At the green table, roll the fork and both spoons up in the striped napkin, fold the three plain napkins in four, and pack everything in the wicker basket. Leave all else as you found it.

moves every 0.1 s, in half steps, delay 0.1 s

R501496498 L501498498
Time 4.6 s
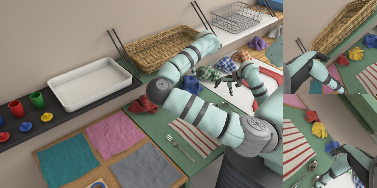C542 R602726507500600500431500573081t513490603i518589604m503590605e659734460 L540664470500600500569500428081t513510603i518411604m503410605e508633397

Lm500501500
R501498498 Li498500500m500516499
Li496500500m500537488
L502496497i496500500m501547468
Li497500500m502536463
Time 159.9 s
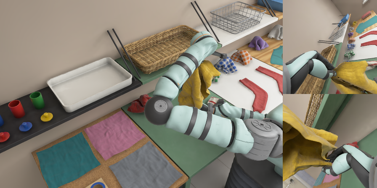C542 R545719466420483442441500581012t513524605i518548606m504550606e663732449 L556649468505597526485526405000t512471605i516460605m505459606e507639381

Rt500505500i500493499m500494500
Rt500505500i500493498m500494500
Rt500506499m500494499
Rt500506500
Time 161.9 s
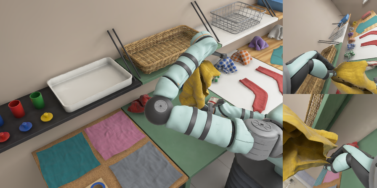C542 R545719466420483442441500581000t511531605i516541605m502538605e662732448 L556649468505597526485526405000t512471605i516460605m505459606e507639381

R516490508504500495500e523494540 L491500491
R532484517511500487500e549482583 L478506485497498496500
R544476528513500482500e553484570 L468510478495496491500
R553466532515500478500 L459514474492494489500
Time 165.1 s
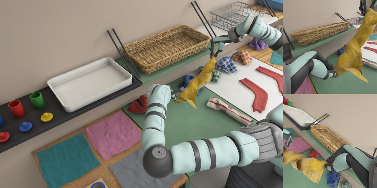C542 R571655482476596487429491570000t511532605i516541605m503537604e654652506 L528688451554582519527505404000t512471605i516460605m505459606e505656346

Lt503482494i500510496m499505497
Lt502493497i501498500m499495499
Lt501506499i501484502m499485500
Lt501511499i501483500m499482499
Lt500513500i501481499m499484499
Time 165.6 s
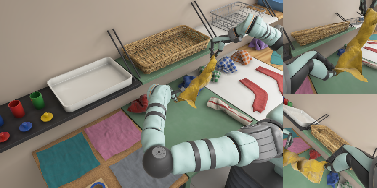C542 R572655482476596487429491570000t511532605i516541605m503537604e654652506 L528688451554582519527505404007t513472604i517453606m504451606e505656346

Lt500508500i500489499m500492499
Li500495500m500497500
hold
hold
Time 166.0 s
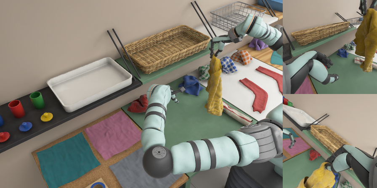C542 R572655482476596487429491570000t511532605i516541605m503537604e654652506 L528688451554582519527505404030t513482604i518439605m504439605e505656346

hold
hold
hold
L500498496502498496500t500505500i500494500m500494500
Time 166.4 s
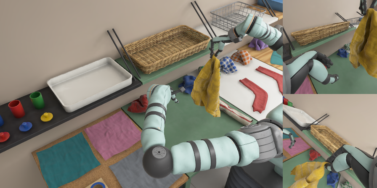C542 R571655482476596487429491570000t511532605i516541605m503537604e654652506 L528688451554582519527505404030t513482604i518439605m504439605e505656346

L495500491502496492500t500511500i500489500m500489500
R503494499 L487502485502494486500t500514500i500486500m500486500
L481506480505492480500
R503494499 L478512476506492474500
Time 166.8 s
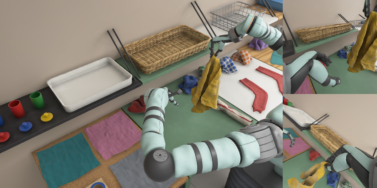C542 R571655482476596487429491570000t511532605i516541605m503537604e654652506 L525689448562575524532504405056t512495604i518426605m503426605e506656342

R504494497 L480516477506490470500
R503492499 L485518484506488470500
L494522490508490470500
R504494500 L498524495510492469500
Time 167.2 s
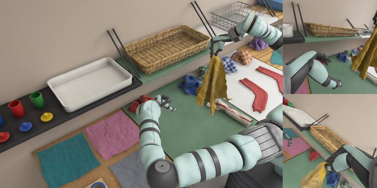C542 R571654482476596487429491570000t511532605i516541605m503537604e654651506 L522693445575558533540501408060t513497604i518425605m503424605e508663336

L504528497512492470500e513578486
R503494499 L507532499514492471500e520596490
R504494497 L510536498516492472500e529602492
R504494497 L513540500516492472500e538604496
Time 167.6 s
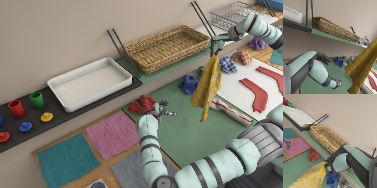C542 R571653482476596487429491570000t511532605i516541605m503537604e654651506 L523700445583535542545501411060t513497604i518425605m503424605e512682334

R504494500 L516542503514492471500e545606504
L519540507513492473500e548598510
R504496500 L522536509511494477500e548584512
L518526509508496484500
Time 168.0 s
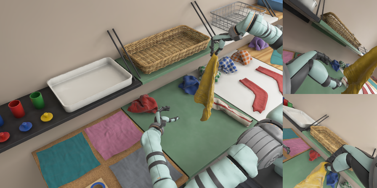C542 R572653482476596487429491570000t511532605i516541605m503537604e654651506 L526708446586515549550500413060t513497604i518425605m503424605e520698334

R503496499 L511514505506498492500
L506504501
hold
hold
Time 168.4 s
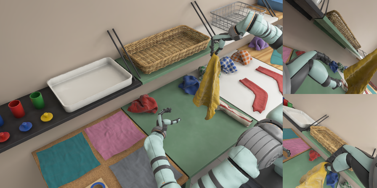C542 R571652482476596487429491570000t511532605i516541605m503537604e654650506 L527711447586508551551500414060t513497604i518425605m503424605e526707336

hold
hold
hold
L503498499
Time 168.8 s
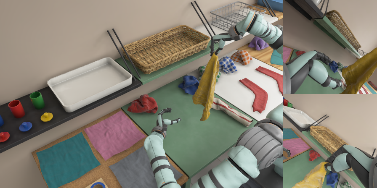C542 R571653482476596487429491570000t511532605i516541605m503537604e654650506 L527711447586509551551500414060t513497604i518425605m503424605e525707336

hold
hold
hold
hold
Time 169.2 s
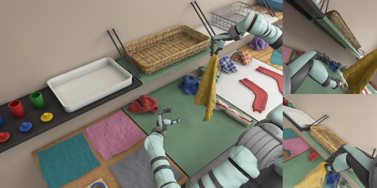C542 R571653482476596487429491570000t511532605i516541605m503537604e654650506 L527711447586509551551500414060t513497604i518425605m503424605e525707336

hold
hold
hold
hold
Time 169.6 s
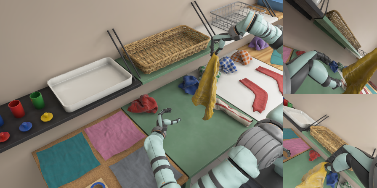C542 R571653482476596487429491570000t511532605i516541605m503537604e654650506 L527711447586509551551500414060t513497604i518425605m503424605e525707336

hold
hold
hold
hold
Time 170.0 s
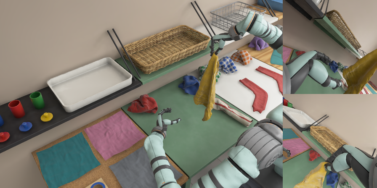C542 R571653482476596487429491570000t511532605i516541605m503537604e654650506 L527711447586509551551500414060t513497604i518425605m503424605e525707336

hold
hold
hold
hold
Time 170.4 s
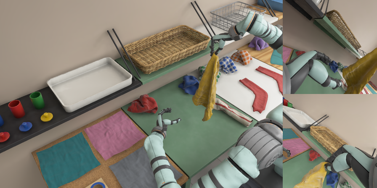C542 R571653482476596487429491570000t511532605i516541605m503537604e654650506 L527711447586509551551500414060t513497604i518425605m503424605e525707336

hold
hold
hold
hold
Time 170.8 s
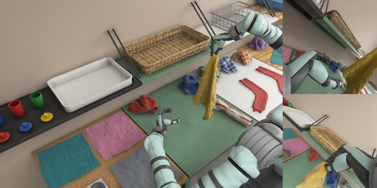C542 R571653482476596487429491570000t511532605i516541605m503537604e654650506 L527711447586509551551500414060t513497604i518425605m503424605e525707336

hold
hold
hold
hold
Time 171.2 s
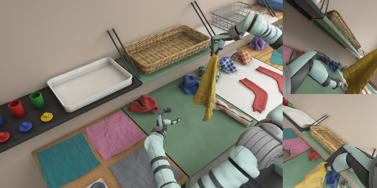C542 R571653482476596487429491570000t511532605i516541605m503537604e654650506 L527711447586509551551500414060t513497604i518425605m503424605e525707336

hold
hold
hold
hold
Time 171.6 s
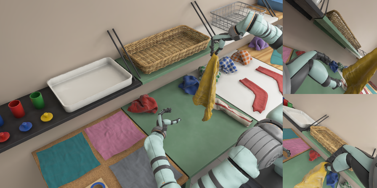C542 R571653482476596487429491570000t511532605i516541605m503537604e654650506 L527711447586509551551500414060t513497604i518425605m503424605e525707336

hold
hold
hold
hold
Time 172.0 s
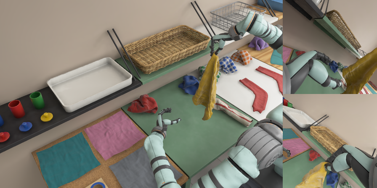C542 R571653482476596487429491570000t511532605i516541605m503537604e654650506 L527711447586509551551500414060t513497604i518425605m503424605e525707336

hold
hold
hold
hold
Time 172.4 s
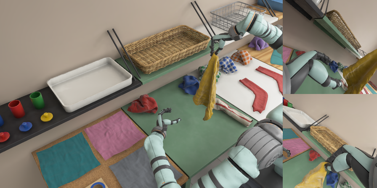C542 R571653482476596487429491570000t511532605i516541605m503537604e654650506 L527711447586509551551500414060t513497604i518425605m503424605e525707336

hold
hold
hold
hold
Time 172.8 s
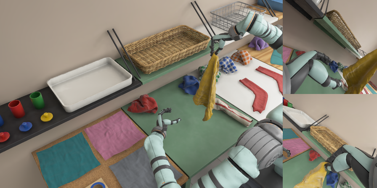C542 R571653482476596487429491570000t511532605i516541605m503537604e654650506 L527711447586509551551500414060t513497604i518425605m503424605e525707336

hold
hold
hold
hold
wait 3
